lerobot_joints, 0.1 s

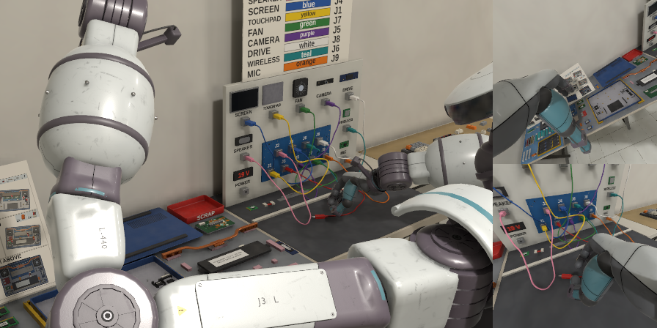R joints 103 65 -89 104 32 -47 116, 835 -349 30, 38 43 -82, 76 -65 1, 9, tips 24 37 133, 26 79 136, 9 54 93. L joints 129 77 -55 110 86 -98 30, 609 460 483, 0 0 -100, -100 0 0, 119, tips 21 14 152, 30 -130 154, 6 -130 154. Torso joints 380. Base. Camera -397 959 887, 72 -58 -38, -63 -78 1
{"right_j1.pos": 103.0, "right_j2.pos": 65.5, "right_j3.pos": -89.4, "right_j4.pos": 104.4, "right_j5.pos": 31.8, "right_j6.pos": -46.7, "right_j7.pos": 116.4, "right_grip.pos": 8, "right_thumb_x.pos": 24.0, "right_thumb_y.pos": 37.3, "right_thumb_z.pos": 133.3, "right_index_x.pos": 26.3, "right_index_y.pos": 79.3, "right_index_z.pos": 135.6, "right_middle_x.pos": 8.7, "right_middle_y.pos": 54.1, "right_middle_z.pos": 92.7, "left_j1.pos": 129.1, "left_j2.pos": 77.4, "left_j3.pos": -55.2, "left_j4.pos": 109.9, "left_j5.pos": 86.3, "left_j6.pos": -97.8, "left_j7.pos": 30.4, "left_grip.pos": 100, "left_thumb_x.pos": 21.5, "left_thumb_y.pos": 13.7, "left_thumb_z.pos": 151.9, "left_index_x.pos": 29.9, "left_index_y.pos": -129.7, "left_index_z.pos": 153.6, "left_middle_x.pos": 5.8, "left_middle_y.pos": -130.2, "left_middle_z.pos": 154.5, "t1.pos": 379.9, "forward.pos": 0.0, "left.pos": 0.0, "turn_left.pos": 0.0}

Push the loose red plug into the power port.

{"right_j1.pos": 102.3, "right_j2.pos": 64.3, "right_j3.pos": -89.2, "right_j4.pos": 102.4, "right_j5.pos": 31.3, "right_j6.pos": -45.1, "right_j7.pos": 116.2, "right_grip.pos": 8, "right_thumb_x.pos": 24.2, "right_thumb_y.pos": 37.3, "right_thumb_z.pos": 133.3, "right_index_x.pos": 26.4, "right_index_y.pos": 78.7, "right_index_z.pos": 135.7, "right_middle_x.pos": 8.7, "right_middle_y.pos": 54.1, "right_middle_z.pos": 92.8, "left_j1.pos": 129.1, "left_j2.pos": 77.4, "left_j3.pos": -55.3, "left_j4.pos": 109.9, "left_j5.pos": 86.3, "left_j6.pos": -97.8, "left_j7.pos": 30.4, "left_grip.pos": 100, "left_thumb_x.pos": 21.5, "left_thumb_y.pos": 13.7, "left_thumb_z.pos": 151.9, "left_index_x.pos": 29.9, "left_index_y.pos": -129.7, "left_index_z.pos": 153.6, "left_middle_x.pos": 5.8, "left_middle_y.pos": -130.2, "left_middle_z.pos": 154.5, "t1.pos": 380.0, "forward.pos": -0.1, "left.pos": -0.1, "turn_left.pos": 0.0}
